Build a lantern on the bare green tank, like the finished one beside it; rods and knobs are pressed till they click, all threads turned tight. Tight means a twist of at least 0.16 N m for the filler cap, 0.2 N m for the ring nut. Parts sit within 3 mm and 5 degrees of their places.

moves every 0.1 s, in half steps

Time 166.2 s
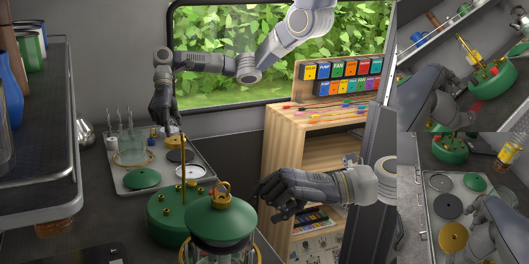C523 R481604512529595491468501405056t515498624i515595626m506544575r490540566l478539560e546567555 L533599394436577507576564492029t515484624i515423625m506456574r490460566l479461559e658568362

R504496500
hold
L502500501
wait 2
R502524501
R502548501498500499500
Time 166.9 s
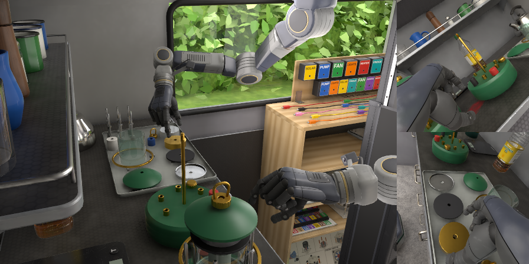C523 R481606512529595491468501405056t515498624i515595626m506544575r490540566l478539560e546567555 L533599395436577507576564492029t515484624i515423625m506456574r490460566l479461559e658568362

R503548499
R502536501
R502522501
R503512499
hold
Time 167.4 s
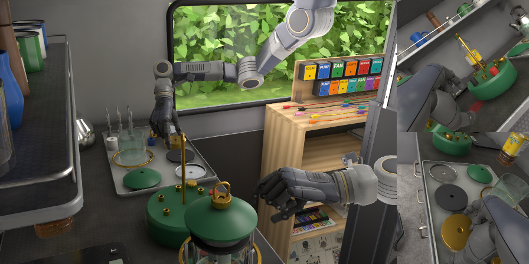C523 R481615512530595490468500405056t515498624i515595626m506544575r490540566l478539560e547570552 L533599395436577507576564492029t515484624i515423625m506456574r490460566l479461559e658568362

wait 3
Rt500505500i500497500
Rt500506500i500496500
Rt500506500i500496500
Rt500506500i500496500
Rt500506500i500496500
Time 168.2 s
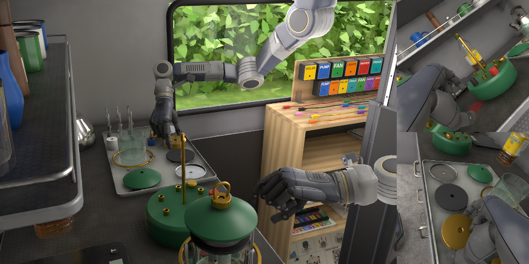C523 R481616512530595490468500405046t515506624i515590626m506544575r490540566l478539560e547570552 L533599395436577507576564492029t515484624i515423625m506456574r490460566l479461559e658568362

Rt500505500i500496500
Rt500501500i500501500
Rt500511500i500490500m500500498r500500499l500500499
Rt501522498i501478499m500500497r500500497l501500497
Rt501530496i502470497m500500497
Rt502529496m500500497r500500497l501501497
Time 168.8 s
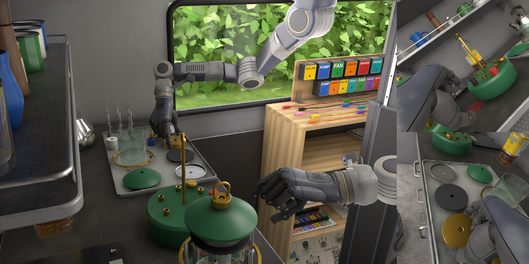C523 R481616512530595490468500405041t515509624i515587626m506544572r490540564l479539557e547570552 L533599395436577507576564492029t515484624i515423625m506456574r490460566l479461559e658568362

Rt502530495i503470496m500500497r500500497l501500498
Rm500500497r500500497l500500498
Rm500500497r500500497l500500498
hold
R503494499m500500497r500501497l500501498
R502468495e498488510
